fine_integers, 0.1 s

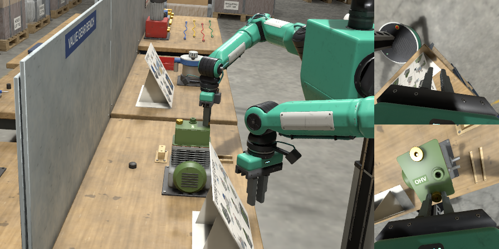R 375 -417 255, 0 0 -100, -43 -90 0, 24. L 452 323 320, -1 0 -100, 92 39 -1, 19. Base. Camera 924 1454 933, -23 -91 -34, -97 23 6
37458,-41658,25504,-30626,6963,-23,2444,45237,32278,31974,-17390,-26118,91,1900,0,0,0

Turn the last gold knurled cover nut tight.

37535,-41614,25513,-27911,14411,-8,29,45234,32285,31975,-17393,-26123,98,1900,7,-2,-1
